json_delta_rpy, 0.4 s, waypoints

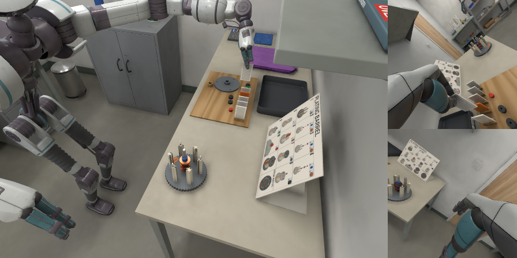R 515 -496 340, 0 0 -100, 100 0 0, 119, tips 21 -14 152, 30 130 154, 6 130 155. L 899 432 254, 29 -12 -95, -20 96 -19, 0, tips 21 -50 152, 25 -67 155, 8 -56 78. Base. Camera 915 -585 844, -20 65 -73, 96 27 -2

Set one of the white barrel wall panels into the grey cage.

{"right": {"position": {"x": 0.6, "y": 0.4, "z": 0.0}, "rotation": {"roll": -0.1, "pitch": 0.0, "yaw": 0.0}, "middle": {"middle_x": 0.0, "middle_y": -0.1, "middle_z": 0.0}}, "left": {"position": {"x": -47.2, "y": -141.1, "z": 2.4}, "rotation": {"roll": -0.4, "pitch": 2.3, "yaw": 1.2}, "thumb": {"thumb_x": 4.4, "thumb_y": -31.7, "thumb_z": -15.1}, "index": {"index_x": 6.4, "index_y": 32.1, "index_z": -16.1}, "middle": {"middle_x": 0.0, "middle_y": 0.0, "middle_z": -0.1}}}
